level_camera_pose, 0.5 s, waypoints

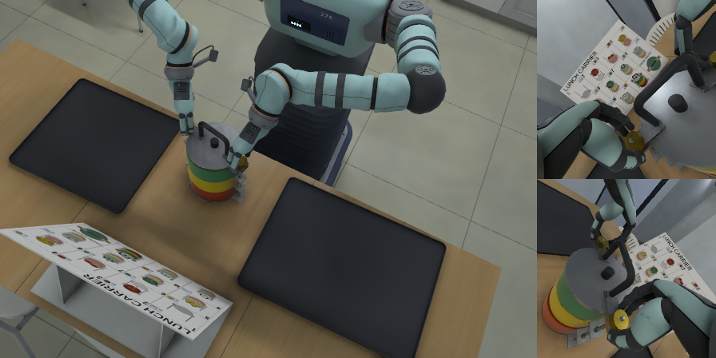R -114 942 680, 0 100 0, 6 0 -100, 30, tips 13 17 104, 20 60 105, 5 61 105. L 15 939 581, 0 100 0, 57 0 82, 31, tips 12 -17 105, 20 -60 106, 6 -61 106. Base. Camera 1125, 7 87 49, 100 -8 0
R471736420500600500506500400030t500500500i500500500m500500500 L504735395500600500557500582031t500500500i500500500m500500500 B500500500

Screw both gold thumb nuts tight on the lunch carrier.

R472736420500600500502500400017t500507499i500496499m500496499 L504735396500600500563500577026t500496500i500502500m499503500
